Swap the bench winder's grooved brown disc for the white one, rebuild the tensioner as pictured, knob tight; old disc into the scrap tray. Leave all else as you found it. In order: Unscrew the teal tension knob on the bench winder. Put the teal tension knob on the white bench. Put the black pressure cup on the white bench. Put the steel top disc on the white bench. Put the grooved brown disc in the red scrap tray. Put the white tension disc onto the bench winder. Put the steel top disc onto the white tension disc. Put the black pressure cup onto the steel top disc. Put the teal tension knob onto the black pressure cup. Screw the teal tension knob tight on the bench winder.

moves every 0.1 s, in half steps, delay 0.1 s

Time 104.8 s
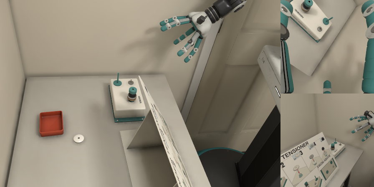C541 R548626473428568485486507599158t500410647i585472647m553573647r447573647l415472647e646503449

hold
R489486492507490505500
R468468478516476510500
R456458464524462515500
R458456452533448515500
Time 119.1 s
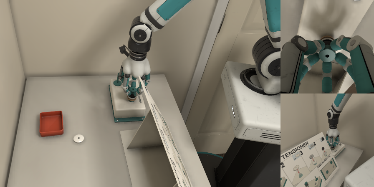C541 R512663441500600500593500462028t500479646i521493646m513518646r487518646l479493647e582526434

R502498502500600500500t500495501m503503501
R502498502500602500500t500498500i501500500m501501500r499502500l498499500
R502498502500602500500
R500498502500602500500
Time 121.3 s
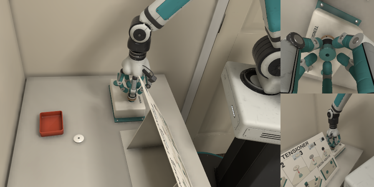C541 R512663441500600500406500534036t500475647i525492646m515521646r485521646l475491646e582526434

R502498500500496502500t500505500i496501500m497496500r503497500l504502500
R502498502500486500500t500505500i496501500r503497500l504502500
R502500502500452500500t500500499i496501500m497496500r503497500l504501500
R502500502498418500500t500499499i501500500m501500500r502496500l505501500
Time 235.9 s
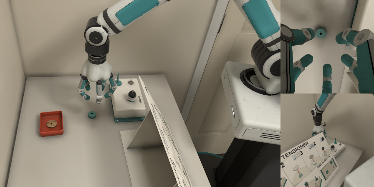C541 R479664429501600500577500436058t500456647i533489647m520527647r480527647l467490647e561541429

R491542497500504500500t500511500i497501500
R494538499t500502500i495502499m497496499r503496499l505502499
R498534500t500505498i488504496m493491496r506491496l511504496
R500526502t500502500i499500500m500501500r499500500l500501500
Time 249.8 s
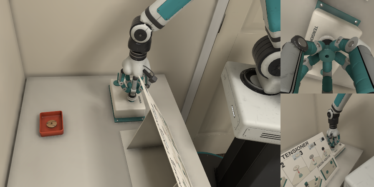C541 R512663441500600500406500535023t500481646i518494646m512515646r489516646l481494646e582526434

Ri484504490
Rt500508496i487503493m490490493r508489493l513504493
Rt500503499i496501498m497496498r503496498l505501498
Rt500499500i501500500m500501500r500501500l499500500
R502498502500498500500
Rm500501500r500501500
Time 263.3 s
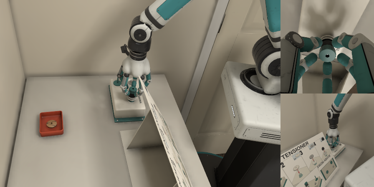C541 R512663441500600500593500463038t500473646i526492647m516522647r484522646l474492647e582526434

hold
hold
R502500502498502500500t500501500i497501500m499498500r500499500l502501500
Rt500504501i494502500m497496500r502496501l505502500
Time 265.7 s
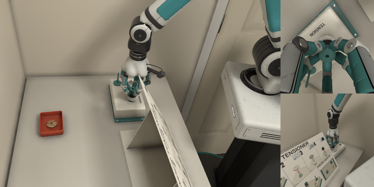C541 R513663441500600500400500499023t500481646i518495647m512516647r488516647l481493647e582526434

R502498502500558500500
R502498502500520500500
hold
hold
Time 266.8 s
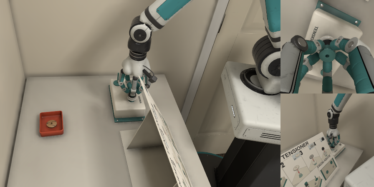C541 R513663441500600500406500533027t500479647i520494648m514517647r488517647l479493647e582526434

R502498502498418502500t500494500i507497499m503506500r496506500l494498500
R502498502500400502500i508497499m503505500
R502498502500398500500i505498499m502503500r498503500l497499500
R502498502500398500500t500499500i501499500
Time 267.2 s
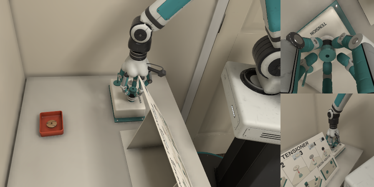C541 R513663441500600500404500472038t500473646i526492646m516522646r484522647l474491647e582526434

R500498502500398500500
R502498500500398500500
R502498500500398502500i499501500
R502498502500398502500
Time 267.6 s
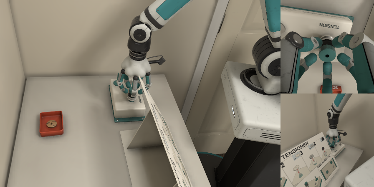C541 R513663441500600500451500413038t500473646i526491646m516522646r484522646l474491646e582526434

R502498502500398500500
R502500502500398500500
R502500502500398500500
R502498502500398500500
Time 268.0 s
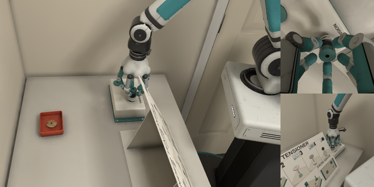C541 R513663441500600500527500404038t500473646i526492646m516522646r484522646l474491646e582526434

R502498502500398500500
R502498502498398500500
R502498500498404500500
R502498502500442502500
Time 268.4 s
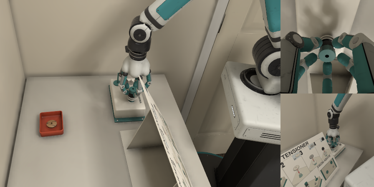C541 R513663441500600500587499451038t500473646i526492646m516522646r484522646l474491646e582526434

R502498502500480502500
hold
hold
Rt500501500i499500500m499499500r500499500l501501500
R500498502500502500500t500504500i496501500m497497500r502496500l504502500
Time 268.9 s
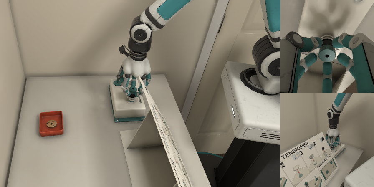C541 R513663441500600500594500467038t500473646i526492646m516522646r484522646l474491646e582526434

hold
R502498502500502500500t500504500i496501500m497497500r503496500l505501500
R502498502500504500500t500504500i496501500m497496500r503496500l505501500
R502498500500514500500t500504500i496501500l505501500
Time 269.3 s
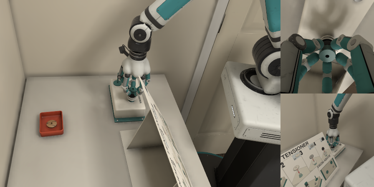C541 R512663441500600500594500465030t500477646i522493646m513519646r487518646l478493647e582526434

R502500500500548500500t500504500i496501500m497496500r503496500l505502500
R502500502500582500500t500499500i498501500m500500499r500501500l500500499
R502500502500598500500t500504497i494502496m495494496r504494496l507502496
R502500502500602500500t500510495i487504493m491488492r508488492l514504492
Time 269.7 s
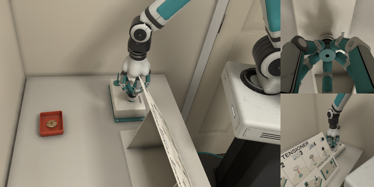C541 R512663441500600500570500428027t500479647i520493647m513518647r488517647l480494647e582526434

R502500502500602500500t500513494i483506490m488484490r511484490l519506490
R502498502500602500500t500512494
R502498502500602500500l517506490
R502498502500602500500
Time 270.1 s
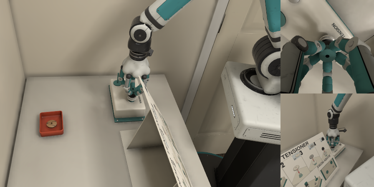C541 R512663441500600500499500400023t500481646i518494646m513516646r489516646l482494646e582526434

R502498502500602500500
R502498502500602500500
R502498502500602500500
R502498500500600500500
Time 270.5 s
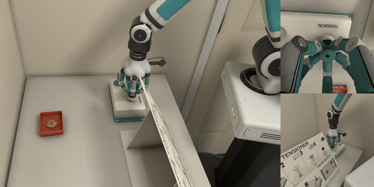C541 R513664441500600500429500430023t500481646i519494646m513516646r489516646l482494646e582526434

R502498500500600500500
R502498502498602500500
R502498502498602500500
R502498502500594500500
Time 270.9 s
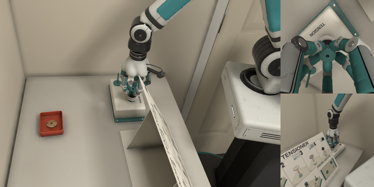C541 R513664441500600500400500500023t500480646i519494646m513516646r489516646l482494646e582526434

R502498502500558500500
R502498500500520500500
hold
hold
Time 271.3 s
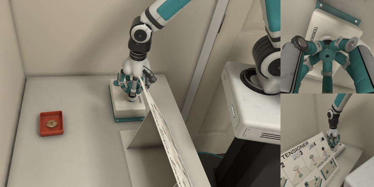C541 R513664441500600500406500535023t500481646i518494646m513516646r489516646l482494646e582526434

Rt500509496i488504493m491489493r507488493l512505493
Rt500503499i496501498m497496498r502496498l504502498
Rt500499500i501500500m501500500r500501500l499500500
Rm501500500
R500500502500498500500i501500500m501500500r500501500
R500500502500492500500t500499500m500501500l500500499
R502498502500456500500t500497500i503499500m501503500r498502500l498499500
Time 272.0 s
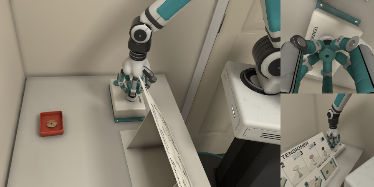C541 R513664441500600500406500533027t500479646i520493646m514517647r488517647l480493647e582526434

R502498502500418500500t500494500i505498500m502504500r497504500l494499500
R502498502498400500500t500496500r497504500l493499500
R502498502498398500500l496499500
R502498502500398500500l499500500
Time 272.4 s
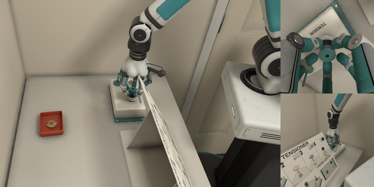C541 R512664441500600499404500473036t500474646i525492646m515521647r485521647l475492646e582526434

R502498502500398502500
R502498500500398502500
R502498502500398500500
R502500502500398500500
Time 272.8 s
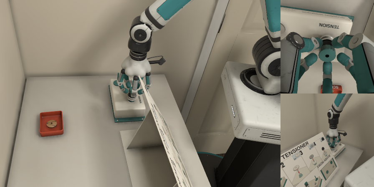C541 R513663441500600500451500413037t500474646i525492646m516521647r485522647l474492646e582526434

R502500502500398500500
R502498502500396500500
R502498500500396502500
R502498500500398502500
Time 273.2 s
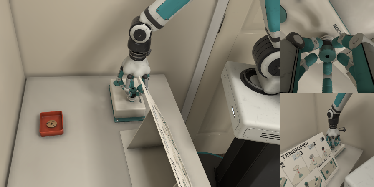C541 R513664441500600500527500404037t500474646i525492646m516521647r485522647l474492646e582526434

R502498502500398500500
R500498502500398500500
R502498502498406500500
R502498502498442500500
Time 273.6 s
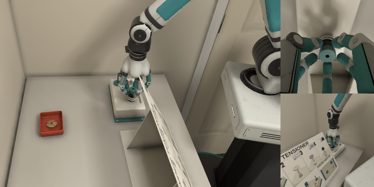C541 R512664441500600500582500443037t500474646i525492646m516521647r485522647l474492646e582526434

R502498502500480500500
hold
hold
Rt500503500i497501500m497497500r502497500l503501500
Rt500505500i496502500m497496500r503496500l504501500
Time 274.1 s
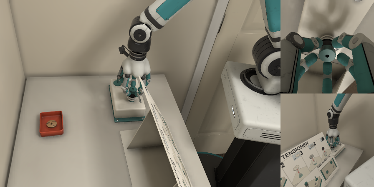C541 R513663441500600500594500466037t500474646i525492646m516521647r485522647l474492646e582526434

Rm497495500r503496500l504501500
R502498502500502502500t500505500i496502500m497495500r503495500l504501500
R502498502500506500500t500505500i496501500m496495500r503495500l504502500
R502498502500514500500t500499500i495501500m499499499r503495500l504502500
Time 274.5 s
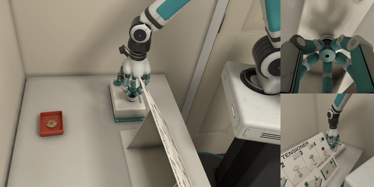C541 R513663441500600500594500465027t500478647i522493646m513518647r488518647l478493646e582526434

R500500502500548500500t500499499i495501500r500500499l501500500
R502500502500582500500t500505498i496501498m495494497r504495497l504501498
R502500502500598500500t500511496i490503494m491487493r508489493l511503494
R500500500500602500500t500515494i484505490m487482489r512483489l518506490
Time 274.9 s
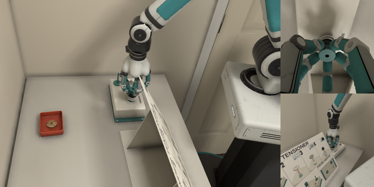C541 R513663441500600500576500435026t500478647i519494647m513517647r488517647l480494647e582526434

R500498500500602500500t500515493i483506490m487482488r512482489l518506490
R502498502500600500500r511483489
R502498502500600500500
R502498502500602500500
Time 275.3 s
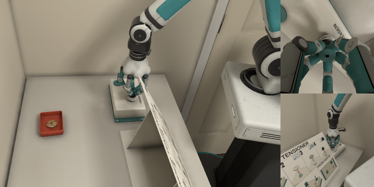C541 R513664441500600500509500400023t500480647i518494646m512516647r490516647l482494646e582526434

R502498502500602500500
R502498502500602500500
R502498502500602500500
R502498502500602500500
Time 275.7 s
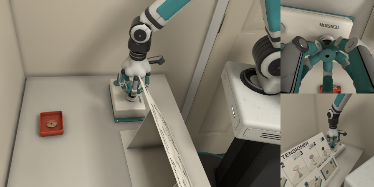C541 R513664441500600500436500423023t500480647i518494646m512516647r490516647l482494646e582526434

R502498502500602500500
R502500502500600500500
R502500502500600500500
R502498502500594500500
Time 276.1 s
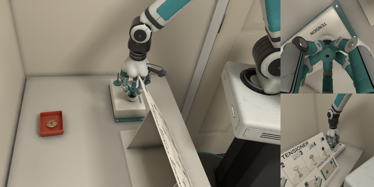C541 R513664441500600500400500490023t500480647i518494646m512516647r490516647l482494646e582526434

R502498502500558500500t500515492l515506491
R502498502500520500500
hold
hold
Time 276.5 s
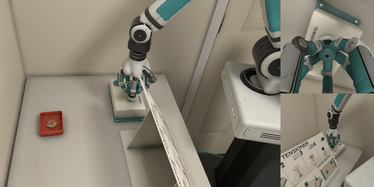C541 R513664441500600500406500535023t500480647i518494646m512516647r490516647l481494646e582526434

Rt500511494i488504493m490486491r508487492l512505493
Rt500504498i496501498m496495497r503495497l504502498
Rt500499500i501500500m500501500r500501500l499500500
hold
R502500502500498500500t500499500m500501500r500501500
R502500502500490500500i500500499r499500500l499500500
R502500502498456500500t500497500i502499500m502502500r498502500l497499500
R502498502498418500500t500494500i506497500m504505499r495506499l493498500
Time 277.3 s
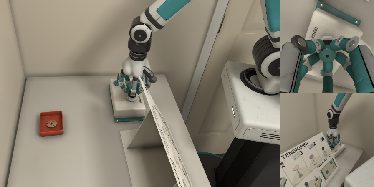C541 R513664441500600500405500532028t500478647i520494647m513518648r489518647l480493646e582526434

R500498502500402500500t500495500i507497500r496505499
R500498502500398502500i504498500m502503499r497503499l496499500
R502498500500396502500i501500500r499500500l499500500
R502498502500398500500l501500500
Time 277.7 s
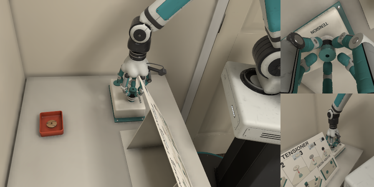C541 R512664441500600500407500464039t500473647i526491646m517522647r484522646l474491646e582526434

R502498502500398500500m499500500
R502498502500398500500
R502498500500398500500
R502498500500398502500
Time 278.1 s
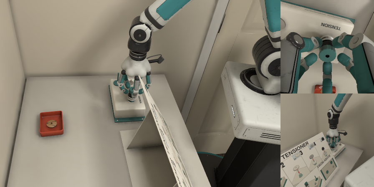C541 R513664441500600500460500408039t500473647i526492646m516522647r484522646l474491646e582526434

R502498502500398502500
R502498502500398500500
R502498502500398500500
R502498502500398500500
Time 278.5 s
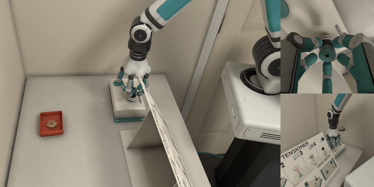C541 R513664441500600500536500407038t500473647i526492646m516522647r484522646l474491646e582526434

R502498502500398500500
R500498502498404500500
R502500502498440500500
R502500502
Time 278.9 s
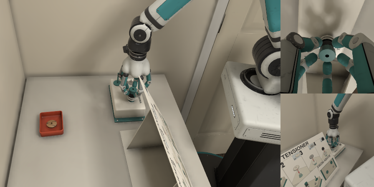C541 R512663441500600500591500458038t500473647i526492646m516522647r484522646l474491646e582526434

hold
hold
Rt500503499i499500500m500498500r501499500l501501500
Rt500506499i496501500m498496500r503496500l504502500
hold
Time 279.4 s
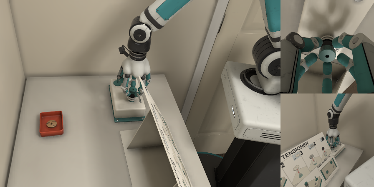C541 R512664441500600500594500466038t500473647i526492646m516522647r484522646l475492646e582526434

R502498502500502500500t500505500i496501500m497496500r503496500l505501500
R502498500500504500500t500504500i496502500m497496500r503496500l505501500
R502498500500514500500t500499500i496502500m497496500r503496500l505501500
R502498502500548500500i495502500m499500500r500499500l505502500
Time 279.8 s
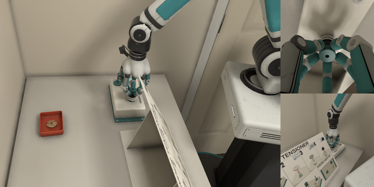C541 R512664441500600500594500465028t500479647i522493646m513518647r487518647l479493647e582526434

R502498502500582500500t500502499i499500499m498498499r501498499l501501499
R502500502500598500500t500510496i489504494m492489493r507489493l512504493
R502500502500602500500t500518491i479507486m485480486r514480486l522507485
R502498502500602500500t500522488i472509481m482475480r517475480l529509480
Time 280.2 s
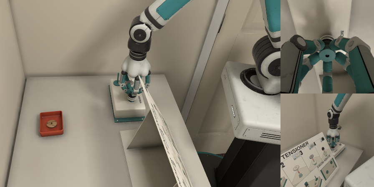C541 R512664441500600499562500422025t500479646i519493646m512517647r489517647l481494647e582526434

R502498502500602500500
R502498502500602500500i474509482m483476481
R502498502500602500500l527509482
R502498502500602500500t500520488
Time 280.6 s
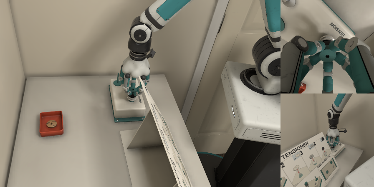C541 R512664441500600500489500401023t500481646i518494646m511516646r490516646l482494646e582526434

R502498500500602498500
R502498500500602498500
R502498500500600500500
R502498500500600500500
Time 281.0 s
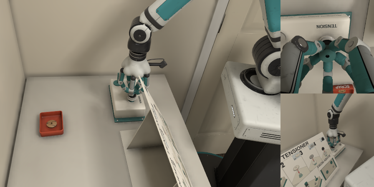C541 R513664441500600500429500430023t500481646i518494646m511516646r490516646l482494646e582526434

R502498502500602500500
R502498502500602500500
R502498500500594500500
R502498500500558500500
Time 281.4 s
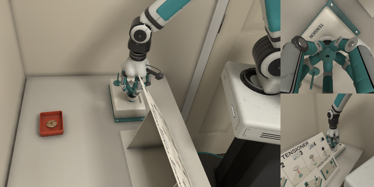C541 R513664441500600500400500510023t500481646i518494646m511516646r490516646l482495646e582526434

R500498502500520500500m484475481r515475481l526509482
hold
hold
Rt500516491i480507488m487481487r511480487l520507488
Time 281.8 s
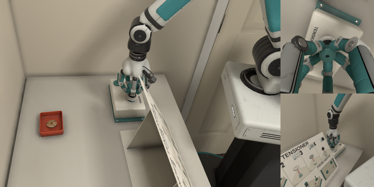C541 R513664441500600500406500535023t500480646i518494646m512516646r490516646l482494646e582526434

Rt500506497i493503496m495493496r504493496l507503496
Rt500499500i501500500m500501500r500501500l499500500
R502498500
Rm500501500r500501500
R502500502498492500500t500500499i500500499m501500499l500500499
R502498502498454500500t500498499i502499499m502502499r499502499l498499499
R502498502500416502500t500494500i506498500m504504500r496505500l494498500
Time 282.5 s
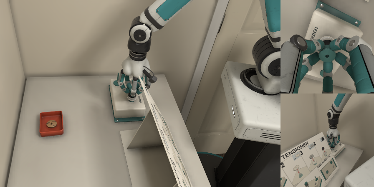C541 R513664441500600499404500528028t500478646i520493646m513518646r489518647l480493646e582526434

R502498502500402502500m504505500l493498500
R502498502500400500500t500497501i504499501m502503501r497503501
R502498502500398500500l498500500
R502498500500398500500r499500500
